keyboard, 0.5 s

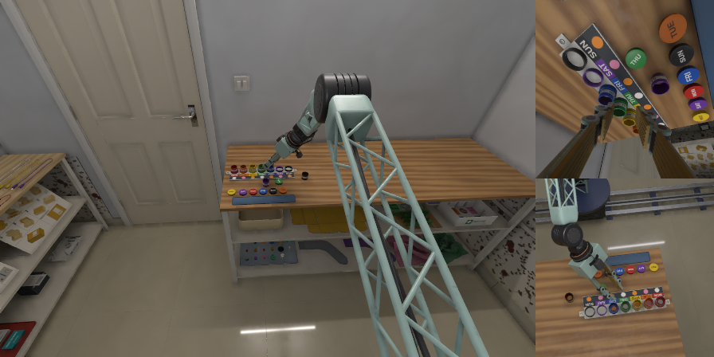R 11 771 1102, -47 81 36, -60 1 -80, 45. Camera 870, 0 62 78, 100 0 0

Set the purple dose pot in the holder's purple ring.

> a14 f13 s67
